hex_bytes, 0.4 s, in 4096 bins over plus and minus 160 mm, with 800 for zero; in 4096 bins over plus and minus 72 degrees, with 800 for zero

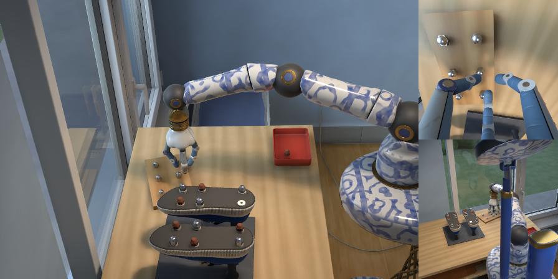R -148 1211 1478, 0 100 -1, 93 -1 -36, 29, tips 0 -23 146, 19 11 146, -19 11 146. Base. Camera 1278, -3 60 80, 100 6 0

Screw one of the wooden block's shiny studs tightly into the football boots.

7D37D28148017FF7DECB7800800800800800800800800800800800800
